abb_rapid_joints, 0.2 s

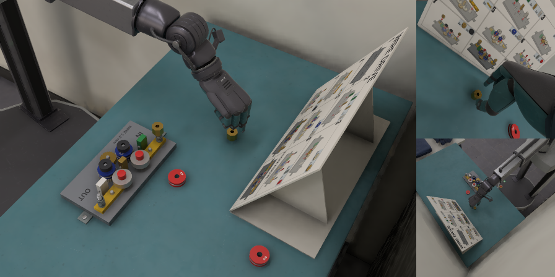R joints -13 82 180 -8 -46 14, 795 175 57, 0 0 -100, 100 6 0, 18, tips 15 22 122, 15 73 123, 6 36 86, -9 31 78, -19 32 71. Torso joints 703. Base. Camera 1230 -417 890, -41 48 -77, 75 66 1
MoveAbsJ [-13.4,81.7,180.4,-8.2,-45.5,13.6], vmax, fine, tool0;
g_MoveTo 18.1;
Set_thumb [14.7,21.7,122.3];
Set_index [15.0,73.3,123.3];
Set_middle [5.8,36.2,86.2];
Set_ring [-9.0,31.4,78.4];
Set_little [-18.6,32.0,70.5];
Set_torso [702.8];
Set_base [0.0,0.0,0.0];

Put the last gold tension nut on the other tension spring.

MoveAbsJ [-14.1,80.2,183.2,-11.5,-44.7,18.9], vmax, fine, tool0;
g_MoveTo 18.0;
Set_thumb [14.9,21.7,122.4];
Set_index [15.3,73.3,123.3];
Set_middle [5.8,35.9,86.0];
Set_ring [-8.6,30.8,77.0];
Set_little [-18.3,32.3,71.2];
Set_base [0.1,0.1,0.0];
